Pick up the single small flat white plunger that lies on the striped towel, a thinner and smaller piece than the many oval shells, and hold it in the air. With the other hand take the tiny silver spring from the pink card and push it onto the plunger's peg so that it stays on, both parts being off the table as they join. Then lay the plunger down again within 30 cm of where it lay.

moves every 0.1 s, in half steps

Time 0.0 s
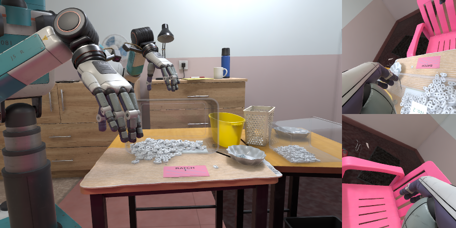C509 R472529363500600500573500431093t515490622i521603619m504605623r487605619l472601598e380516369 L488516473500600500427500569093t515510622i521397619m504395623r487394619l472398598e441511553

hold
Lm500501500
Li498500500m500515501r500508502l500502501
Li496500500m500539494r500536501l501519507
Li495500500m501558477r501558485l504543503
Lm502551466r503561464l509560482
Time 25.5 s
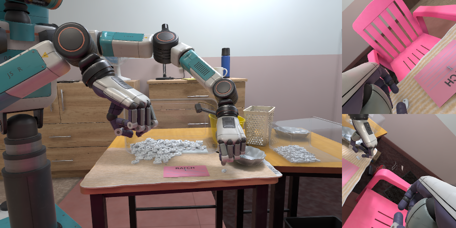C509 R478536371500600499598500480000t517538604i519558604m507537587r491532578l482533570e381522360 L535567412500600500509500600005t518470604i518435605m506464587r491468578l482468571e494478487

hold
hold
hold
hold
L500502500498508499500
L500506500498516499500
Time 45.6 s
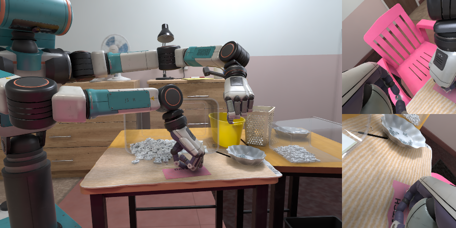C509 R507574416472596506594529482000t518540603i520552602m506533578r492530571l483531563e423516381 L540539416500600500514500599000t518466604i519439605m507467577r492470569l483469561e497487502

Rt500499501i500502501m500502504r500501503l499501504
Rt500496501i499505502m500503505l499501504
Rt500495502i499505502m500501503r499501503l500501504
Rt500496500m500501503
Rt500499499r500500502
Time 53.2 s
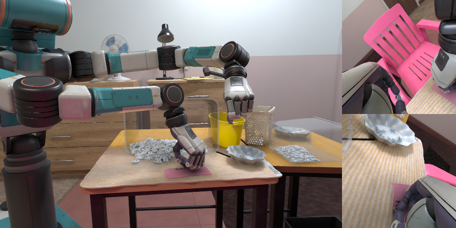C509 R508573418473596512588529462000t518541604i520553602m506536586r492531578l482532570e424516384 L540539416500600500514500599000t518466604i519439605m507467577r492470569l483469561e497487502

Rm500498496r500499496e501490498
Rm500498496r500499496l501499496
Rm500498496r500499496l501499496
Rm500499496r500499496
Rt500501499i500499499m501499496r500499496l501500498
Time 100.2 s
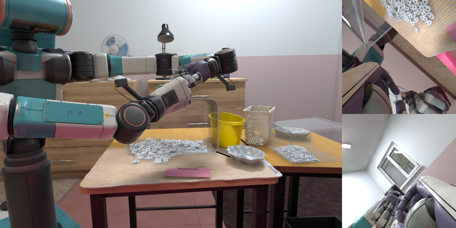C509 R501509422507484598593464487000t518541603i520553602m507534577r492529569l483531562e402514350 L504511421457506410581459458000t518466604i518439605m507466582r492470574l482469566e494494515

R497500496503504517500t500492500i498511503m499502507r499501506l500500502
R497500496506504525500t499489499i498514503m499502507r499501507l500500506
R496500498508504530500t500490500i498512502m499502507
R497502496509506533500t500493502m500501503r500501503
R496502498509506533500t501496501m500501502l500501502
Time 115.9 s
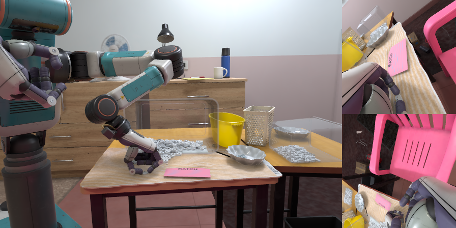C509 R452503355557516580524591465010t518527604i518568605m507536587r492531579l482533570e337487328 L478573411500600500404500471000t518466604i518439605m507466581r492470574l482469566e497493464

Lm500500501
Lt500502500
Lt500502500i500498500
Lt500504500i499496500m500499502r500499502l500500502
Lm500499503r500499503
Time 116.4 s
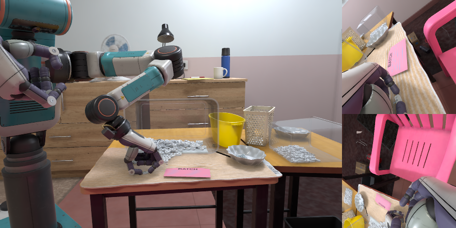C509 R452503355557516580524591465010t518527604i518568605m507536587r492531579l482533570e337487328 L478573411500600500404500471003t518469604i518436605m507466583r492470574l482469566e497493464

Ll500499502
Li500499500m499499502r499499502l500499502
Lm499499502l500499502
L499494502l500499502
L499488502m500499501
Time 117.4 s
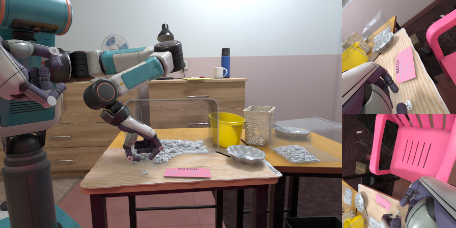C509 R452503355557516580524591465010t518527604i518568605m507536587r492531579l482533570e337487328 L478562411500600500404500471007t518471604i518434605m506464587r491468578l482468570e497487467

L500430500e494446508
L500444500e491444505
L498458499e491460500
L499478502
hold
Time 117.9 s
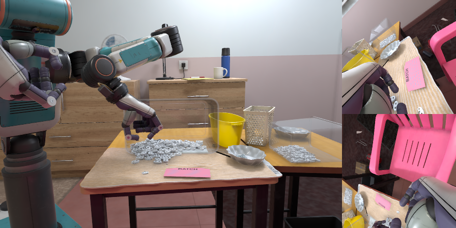C509 R452504355557516580524591465010t518527604i518568605m507536587r492531579l482533570e337487328 L478549411500600500404500471007t518471604i518434605m506464587r491468578l482468570e496476469

hold
hold
hold
hold
hold
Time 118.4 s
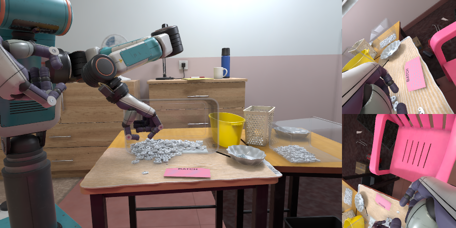C509 R452503355557516580524591465010t518527604i518568605m507536587r492531579l482533570e337487328 L478548411500600500404500471007t518471604i518434605m506464587r491468578l482468570e496476469

hold
hold
hold
hold
hold
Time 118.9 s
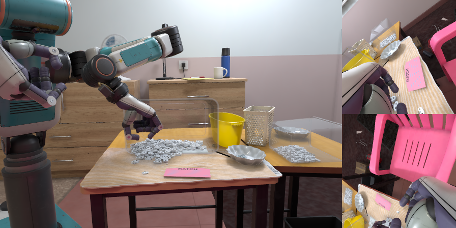C509 R452503355557516580524591465010t518527604i518568605m507536587r492531579l482533570e337487328 L478548411500600500404500471007t518471604i518434605m506464587r491468578l482468570e496476469

done
